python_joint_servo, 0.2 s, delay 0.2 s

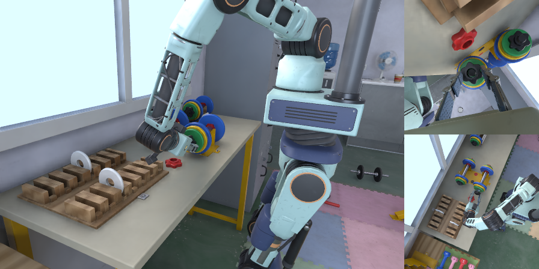R joints -65 73 -20 99 -27 65 -1, 360 75 71, 11 -92 -38, 94 -4 34, 52. Torso joints 441. Base. Camera 25 828 377, 33 -89 -31, -93 -36 5
arm.servo_j([-1.132, 1.277, -0.346, 1.731, -0.471, 1.128, -0.011])
arm.gripper.move(0.052)
torso.move(0.441)
base.move(0.000, 0.000, 0.000)

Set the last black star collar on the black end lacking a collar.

arm.servo_j([-1.159, 1.285, -0.367, 1.761, -0.473, 1.097, 0.055])
arm.gripper.move(0.035)
